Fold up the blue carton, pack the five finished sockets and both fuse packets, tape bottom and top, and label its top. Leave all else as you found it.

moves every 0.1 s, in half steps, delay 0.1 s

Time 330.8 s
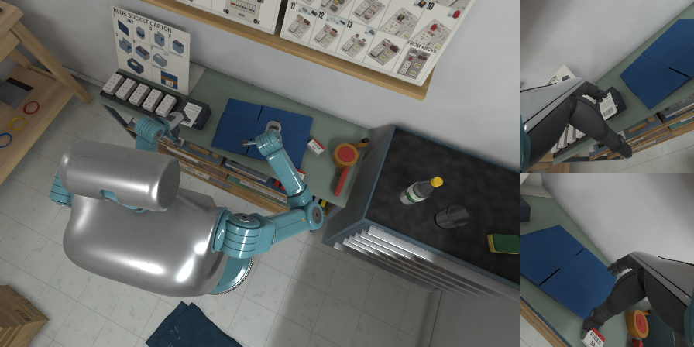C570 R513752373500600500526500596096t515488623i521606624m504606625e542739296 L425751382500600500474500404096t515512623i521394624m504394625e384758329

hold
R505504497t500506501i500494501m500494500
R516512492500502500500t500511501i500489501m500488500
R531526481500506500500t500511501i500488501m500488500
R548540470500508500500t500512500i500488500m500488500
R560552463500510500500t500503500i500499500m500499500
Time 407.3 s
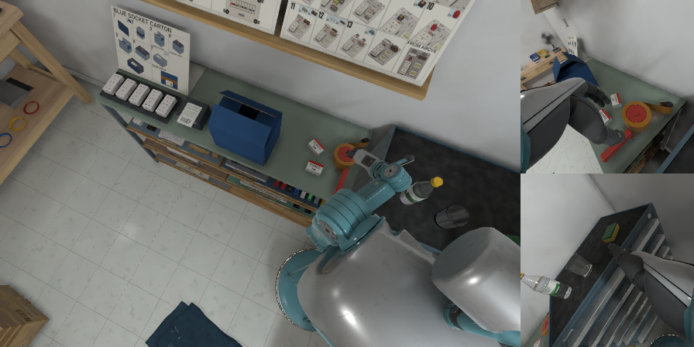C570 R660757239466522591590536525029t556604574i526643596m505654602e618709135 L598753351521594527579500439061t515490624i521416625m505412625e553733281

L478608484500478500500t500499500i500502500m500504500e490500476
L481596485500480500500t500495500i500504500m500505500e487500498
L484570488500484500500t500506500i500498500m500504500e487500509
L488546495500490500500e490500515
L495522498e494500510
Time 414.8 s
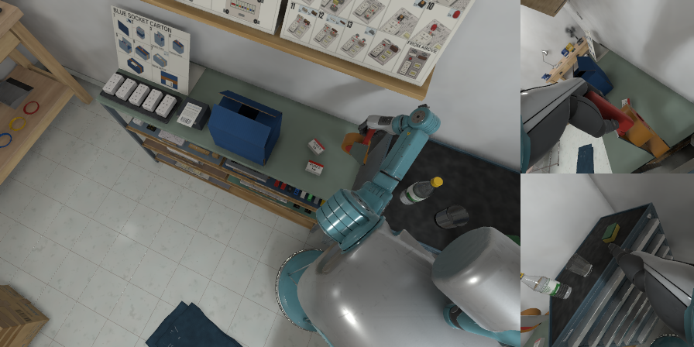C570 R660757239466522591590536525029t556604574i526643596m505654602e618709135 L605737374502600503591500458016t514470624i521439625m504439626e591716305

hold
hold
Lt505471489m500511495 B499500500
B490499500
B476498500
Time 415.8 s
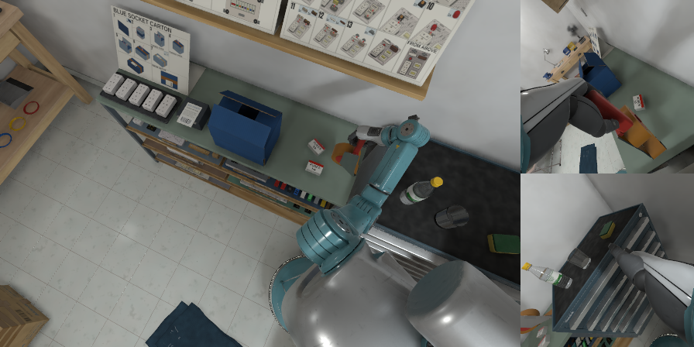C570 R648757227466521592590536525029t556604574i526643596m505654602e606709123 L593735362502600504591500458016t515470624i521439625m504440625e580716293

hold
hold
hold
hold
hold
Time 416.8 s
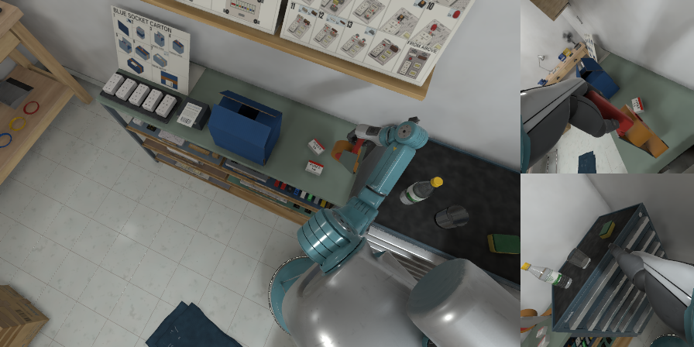C570 R649757228466522591590536525029t556604574i526643596m505654602e606709123 L591732363503600506586501449016t515470624i521439625m504439625e577718293

L477446494513548495500e450524500
L479446491513548495500e456520499
L483448489513548495500e461516498
L486450491513548495500e456514507
L492452498513548495500e455508517
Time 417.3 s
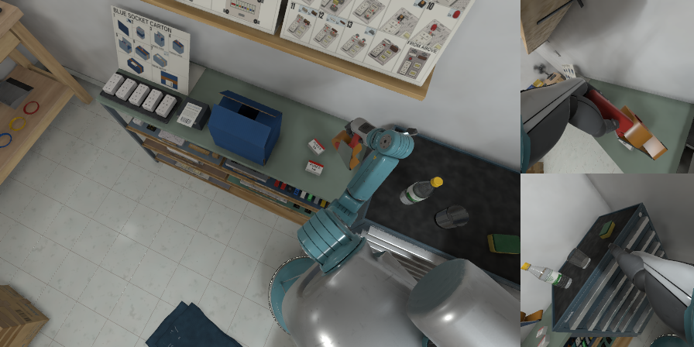C570 R649757228466522591590536525029t556604574i526643596m505654602e606709123 L586719362512598515557505418016t515470624i521438625m504440625e564725293

L498454508513548495500e465502523
L506454520512548493500e476496527
L511452526512548493500e474492536
L512454527515548494500e458490545
L506456524515548494500e456490541
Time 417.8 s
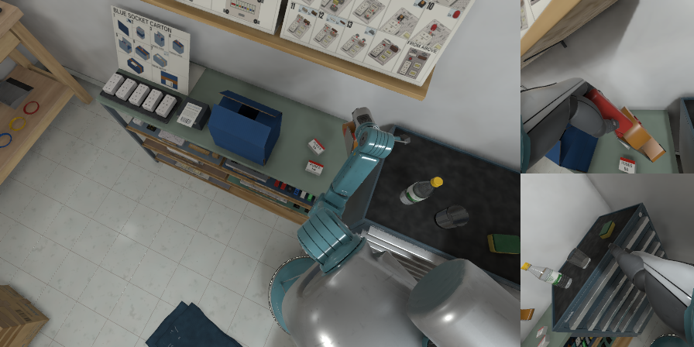C570 R649757228466522591590536525029t556604574i526643596m505654602e606709123 L587707365524596518518514403016t515470624i521438626m504440625e555725299

L500456518514548492500e468490533
L497456511514548492500e475490525
L494458501514548492500e476490522
L491458491514548492500
L491460482512548493500
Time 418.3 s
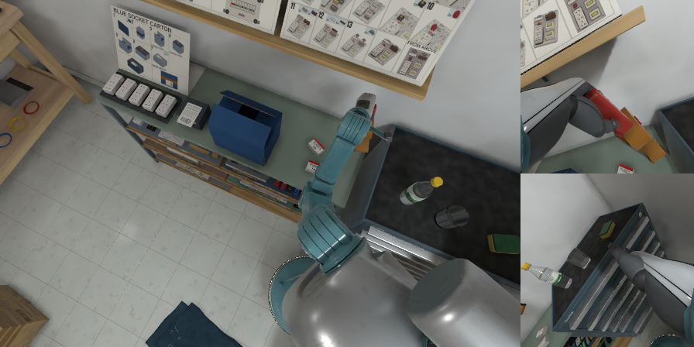C570 R649757228466522591590536525029t556604574i526643596m505654602e606709123 L587697368536592516476526406016t515470624i521438626m504440625e547722308

L490460476513548495500e460490523
L490462469514548492500t504472489i499521491m501510496e436488521
L491462462514548492500e424486518
L494464455512548493500e429482515
L498464449512548493500e446482513
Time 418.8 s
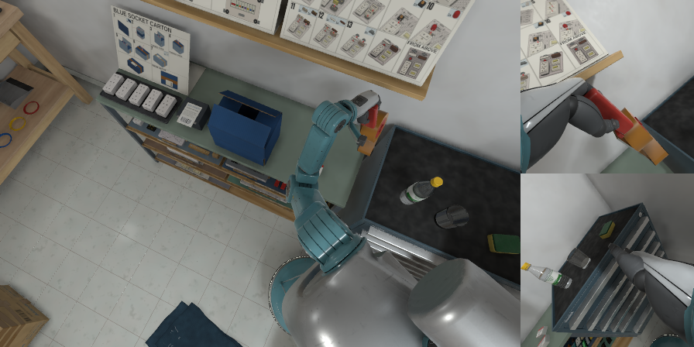C570 R649757228466522591590536525029t556604574i526643596m505654602e606709123 L585687362546588510441538429016t515470624i519438626m504440625e534718313

L499466448512550493500e452484512
L501466447512550493500e471484513
L505466450512550493500e493488517
L509468457511548492500e497482520
L511468465511548492500e483474523
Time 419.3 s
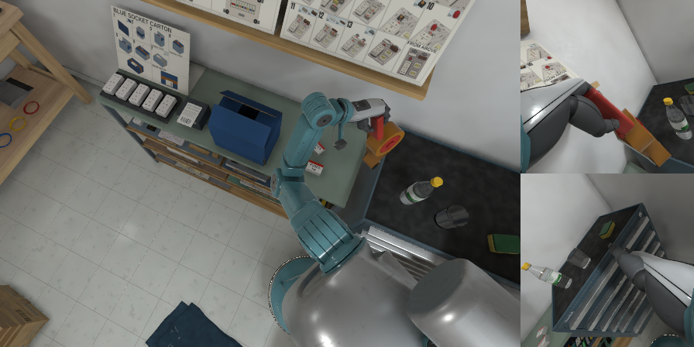C570 R649757228466522592590536525029t556604574i526643596m505654602e606709123 L586678348551586499419548465016t516470624i519438625m504440625e524713318

L512470471512548493500e487470527
L514470475512550493500
L521472475512550493500
L525472475512548493500
L529476473512546493500t502472489
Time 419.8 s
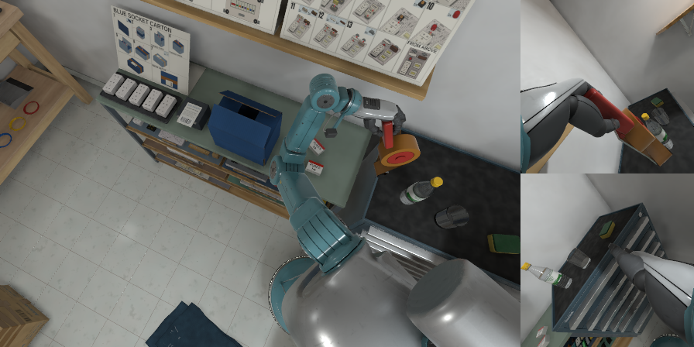C570 R649757228466522592590536525029t556604574i526643596m505654602e606709123 L589671340552584485416553508016t516470624i519438625m504440626e524706325

L531478472511542494500e514470526
L526484477506532494500e506474520
L518490486504522495500
L508494494
L504496498
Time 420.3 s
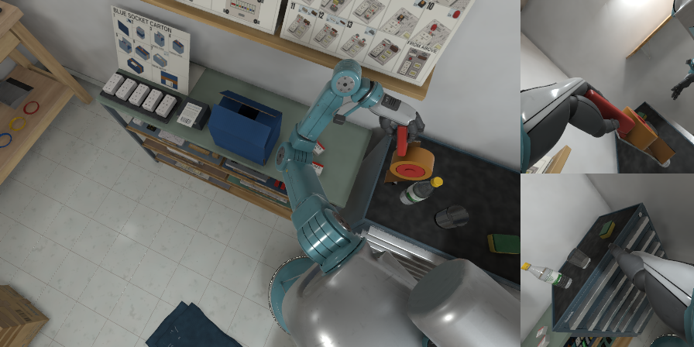C570 R649757228466522591590536525029t556604574i526643596m505654602e606709123 L596666334548584476425554539016t515470624i519438625m504440626e529698332

hold
hold
L500498500498500496500
hold
hold
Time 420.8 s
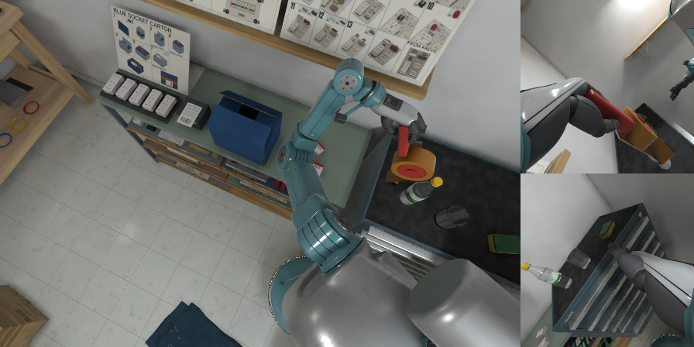C570 R649757228466522592590536525029t556604574i526643596m505654602e606709123 L596666333548584476426554540016t515470624i519438625m504440626e529698332

B500501500
L497498499 B498506500
B496512501
B494519501
Lt501472489 B493526501
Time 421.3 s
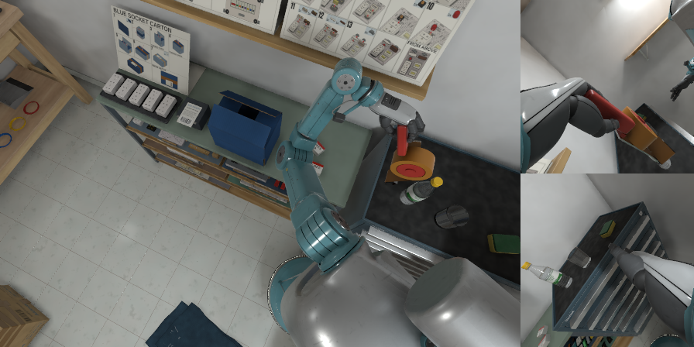C570 R647757229466521591590536525029t556604574i526643596m505654602e604709125 L595666334548584475426554540016t515470624i519438625m504440626e527699333

B491532502
B489537502
B487542502
B485548503
B484552503
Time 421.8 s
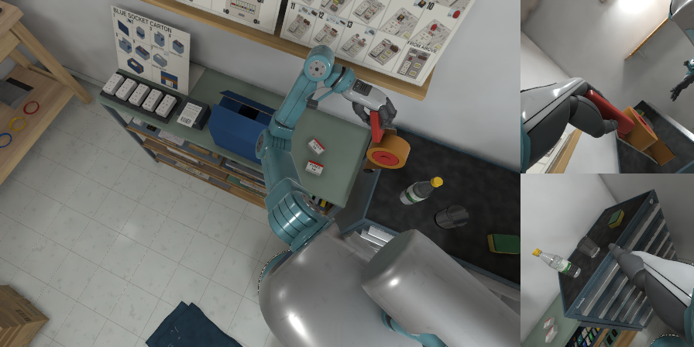C570 R631757240465521591590536526029t556604574i526643596m505654602e589709135 L578666345549584476426554540016t513469624i519439625m504439626e510699343

Lt505473490 B483556503
B482560503
B481563504
B480565504
B480567504
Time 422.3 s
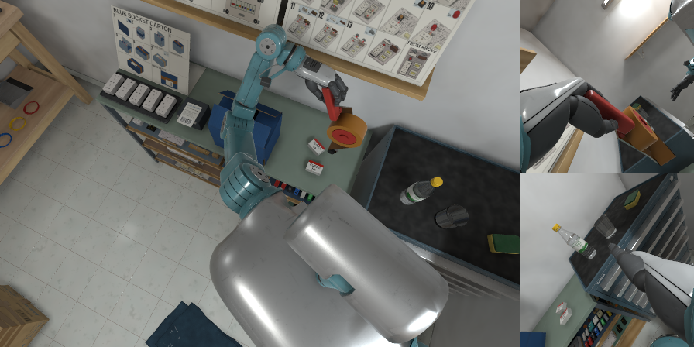C570 R603757258464521591589536527029t556604574i526643596m505654602e562709153 L548666363549584476426554539016t513470624i519439625m504439626e481699360

B480568504
B479569504
B479569504
B479569504
B479568504
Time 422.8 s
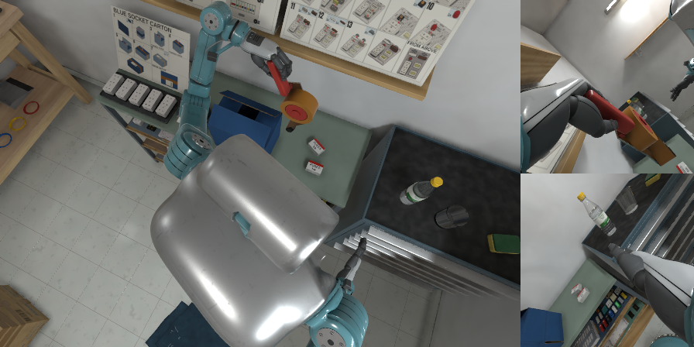C570 R569757280463522590589536528029t556604574i526643596m505654602e530709174 L513666383549584477425554537016t513470624i519439625m504439626e446699379

B480566503
B481563503
Lt506473489m501512494 B482560503
B483556503
B484552503
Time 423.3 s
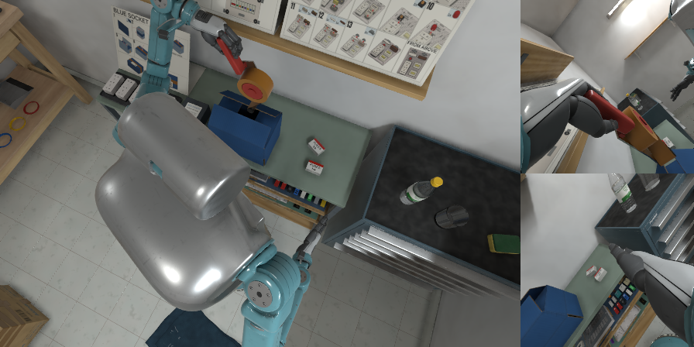C570 R537757299462522590589536529029t556604574i526643596m505654602e499709193 L479666402550584478425554536016t513470624i519439625m504439626e412699397

B485548503
B487544503
B489538502
B491532502
B492526501
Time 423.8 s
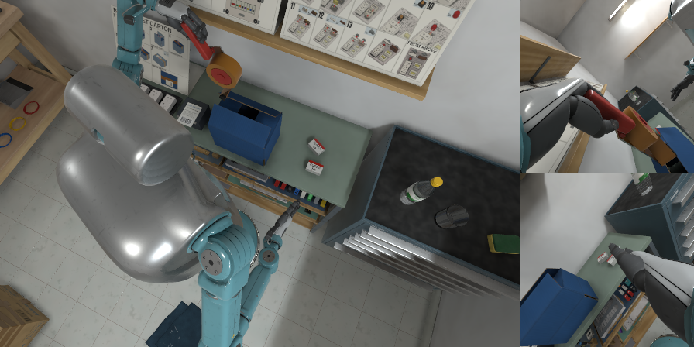C570 R513757313461522589588536530029t556604574i526643596m505654602e477709207 L454666416550584478424555536016t514470624i519439625m505439626e388699410

B494520501
B496514501
B498507501
hold
hold
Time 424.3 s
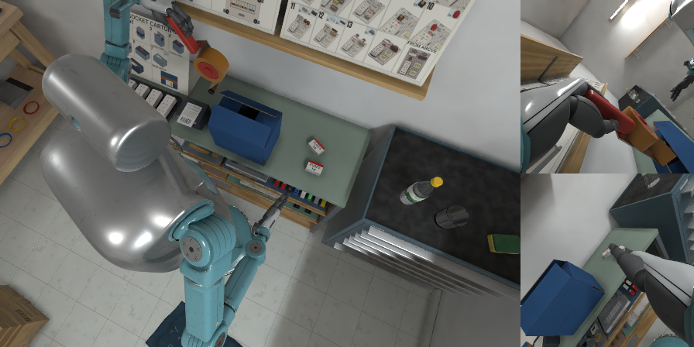C570 R504757319460522589588536530029t556604574i526643596m505654602e469709212 L445666421550584478424555535016t514470624i519439625m505439626e379699415

hold
hold
hold
hold
hold
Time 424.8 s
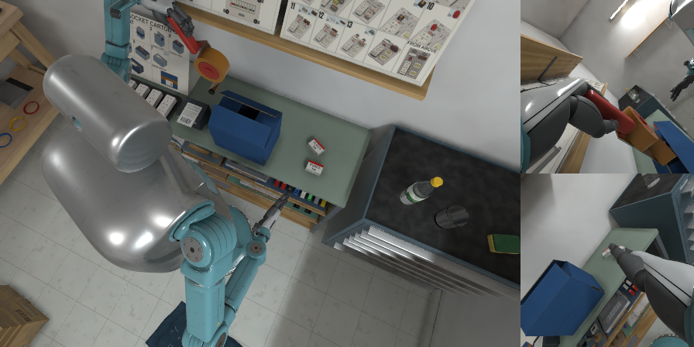C570 R505757319460522589588536531029t556604574i526643596m505654602e469709212 L446666421550584478424555535016t514470624i519439625m505439626e379699415

R497490511501496493500
R493478529500488484500
R488462554500478470500e521520518
R486452571499472460500
R482452585500468453500 Lt506473490m500511495
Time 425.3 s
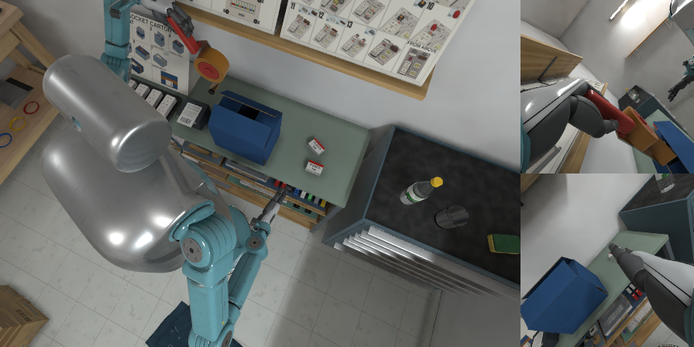C570 R503753324455526586589526538029t556604574i526643596m505654602e473711213 L446666420550584478424554535016t514470624i519439625m505439626e379699415

R480456590498464449500
R479460593499462446500
R479466593499462446500
R477472592499462446500
R475478593499462446500
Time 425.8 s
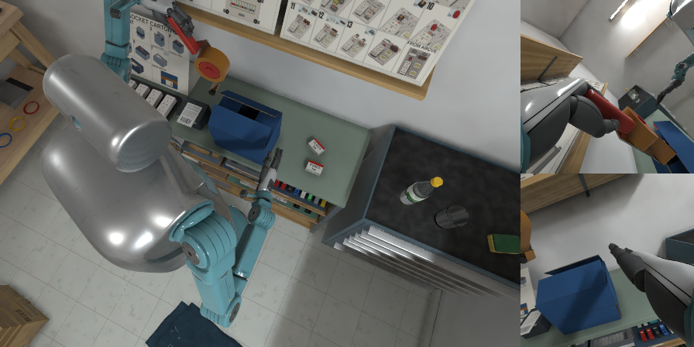C570 R498743347448550569575489565029t556604574i526643596m505654602e478724231 L446666421550584478424554535016t516470624i519439625m504440626e379699415

R475486593500462445500
R475492593500462445500
R473498594499462446500 Lt503473490i501521491
R473502594499462448500
R472508592499462448500
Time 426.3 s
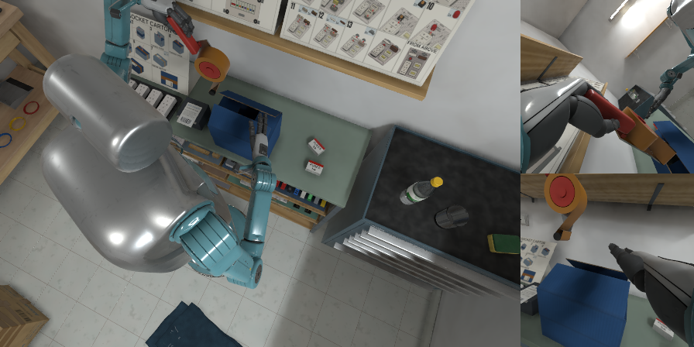C570 R491741371458574552537461585029t556604574i526643596m505654602e494730255 L446666420550584478424554535016t516470624i520439625m504440626e379699415

R472516592499462448500e541486607
R473526589499464448500
R472534583499466451500
R476544561500472462500
R481552537500480475500
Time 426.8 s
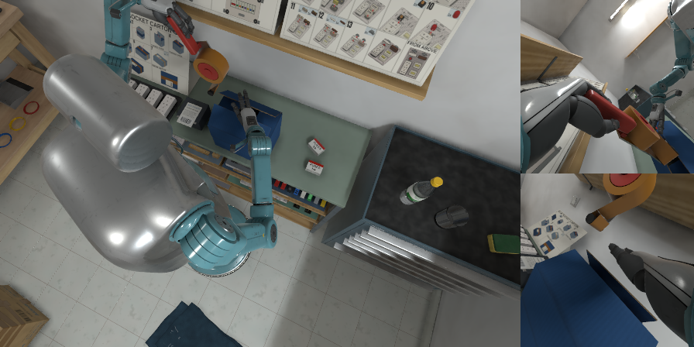C570 R486746394481589541488457589029t556604574i526643596m505654602e504726282 L446666421550584478424554535016t516470624i523439625m504440626e379699415

R487558509500490487500
R489558492
R490558481
R491556480i500499501 L501500497
R490558478500500500500i501499502 L512506489
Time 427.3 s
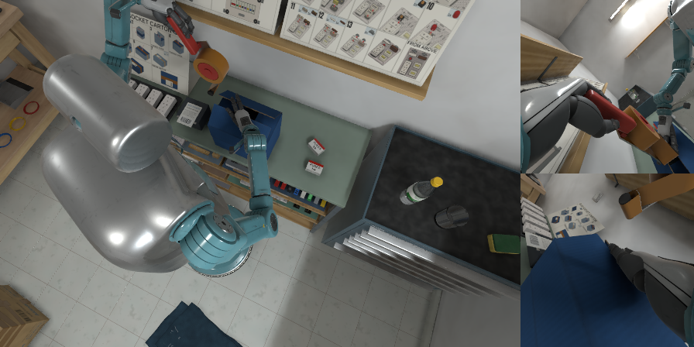C570 R482760397489591539474459588030t556604574i526644595m505654602e504725286 L446666420550584478424554535016t516470624i523439625m504440626e379699415

R490558478t499500501i500497504 L531514477
R492554481i501497504m500497503 L556530456
R494552485i501498503m500497502 L578542438499502498500
R497542490t501499501m500498501 L589548430
R498532492t501499501i500497504m500499500 L586546431
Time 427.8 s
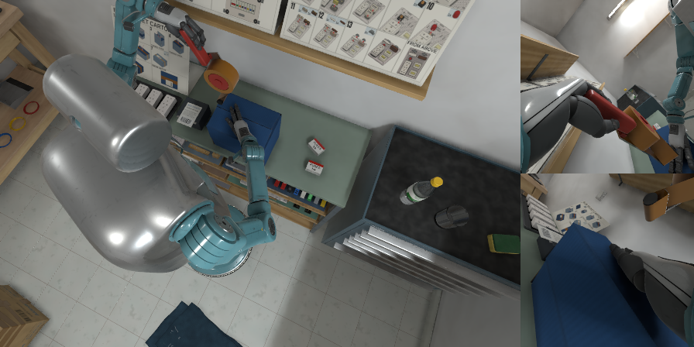C570 R480771393488590541475457587030t554605574i527645594m504654601e502726283 L456673412550584478424554536016t516470624i523439625m504440626e383704411

Ri500496505 L567536446
Rt502498502m499499502 L544522463e526522481
Rt503497502m499496505 L520510482e517512489
Rt504497502 L506502494e509506495
Ri499496504m500497504
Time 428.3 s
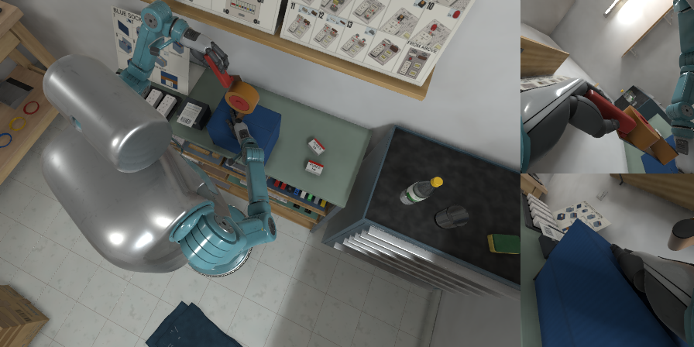C570 R480773393487590541475457587030t553605574i527645595m504656599e502726283 L471681400550584478424554536016t516470624i523439625m504439626e390710407

Ri499496504
Rt504497502i499496505m500496504
Rt505497502i499495506m499496505 L506498499
Rm499496505 L518500495501500502500
Ri499496505m499495505 L540504485503500505500
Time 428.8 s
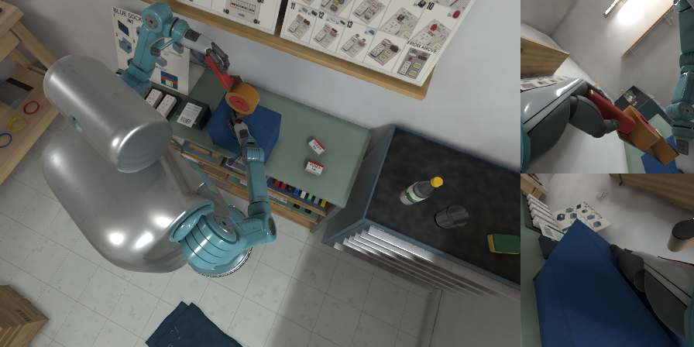C570 R480773393487590541475457587030t554604574i527644596m505655600e503727283 L472681400550584478424554536016t515470624i523439625m504439626e391711407

Ri499496505 L563506478507500510500
R502518495t503498501m500495505 L582508472508500511500
Ri499496504m500495506 L594510468509498513500
Ri499496505 L598510463509498513500e592474498
Rt505498501i499496504 L600510462510498515500e597470491
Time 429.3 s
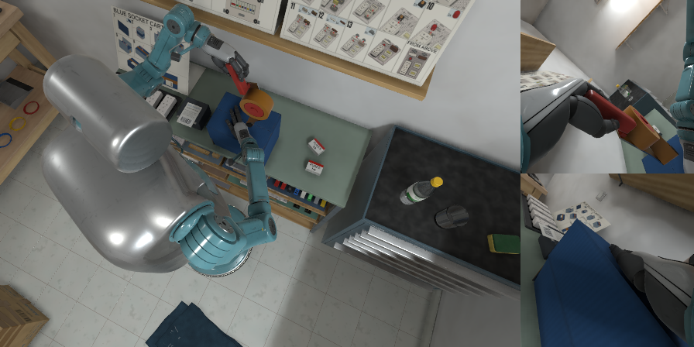C570 R480773393487590542475456586030t554604575i527644596m504654600e503726283 L488684394541590484419544539016t515470624i523439625m504439626e405706410

Ri499496504 L600512462510500515500e595466488
Rt504498501i499495505m499494506 L597514462509500518500e594460484
Ri499495505m499495506 L596514460510498519500e588448487
Rt501499501 L598514459511498521500e580426496
Ri499496503m500495506 L596520462511500521500t505473490m500512494e575422492
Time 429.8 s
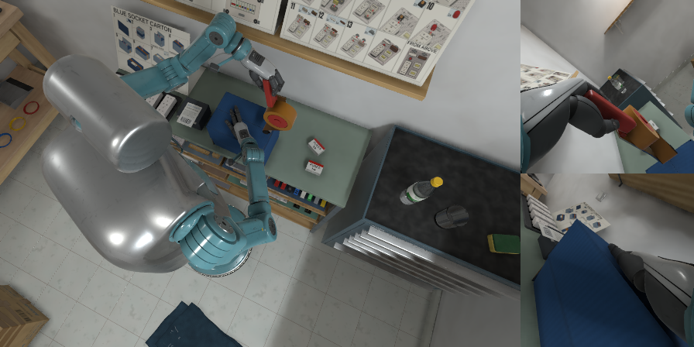C570 R480773393487590542475456586030t557603575i527643598m504653602e503726283 L513688384525597492413526542016t515470624i523439625m504439626e429696407

Ri499496503 L588528469511500521500e577436470
Ri499496502m500496505 L575544476512500523500e572452457
Rt501500500i500497502m500496504 L560560486513500525500e558464455
Ri500497501m500494506 L539574497511500521500e539474470
Ri500496502m500495505 L522578507508500516500e517488484
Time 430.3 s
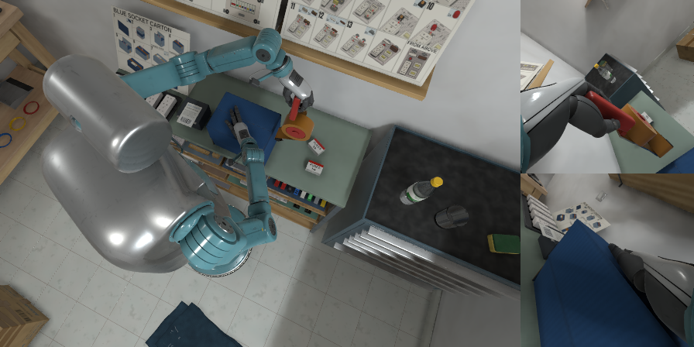C570 R480773393487590542475456586030t557604574i526643596m504654602e503726283 L533698377503600503410501544016t517471624i523439625m504440625e448680399

Rt500499501i500496502m500491509 L508568511505498509500e502498499
Ri500497502m500495504 L500550509e495504507
Rm500496503 L497528506t503472490m500510495
Rt500499502i500500501m501496502 L497510504
Ri500499502
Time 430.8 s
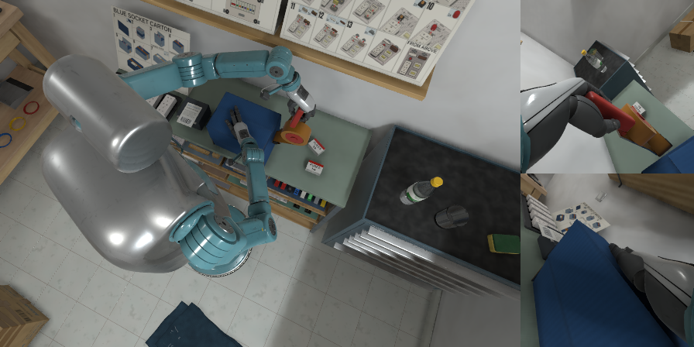C570 R480773393487590543475455586028t556604574i526641597m504653603e503726283 L535714379494600507410492543016t517471624i523440625m504441625e449680398

Rt499499502i500499502
Rt500499502i500497504m501494505
Rt500499502m501497502
Rm500498502 L495498503502500504500
Ri501496505 L487496505503500505500
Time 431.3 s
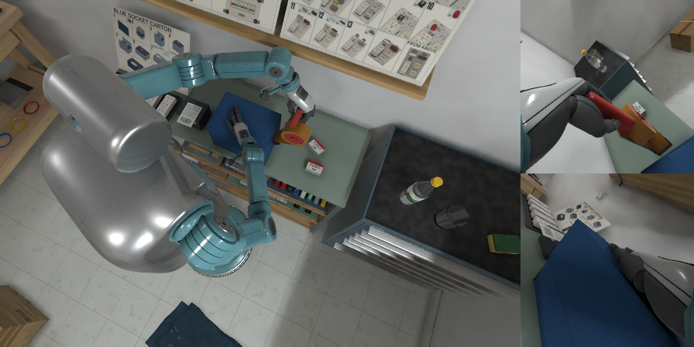C570 R480773393488590542475456586029t556604574i526643595m504654600e503726283 L535714379495600507410492543016t517471624i523440625m503441625e448680398

Ri501495506m500494507 L476494506504500507500
Ri501495507m501494508 L468494508505500509500
Ri501496505 L463496511507500512500
Ri501496505m501496505 L463496511505500513500t503470489m501508497
Rm500494506 L465496512505500513500
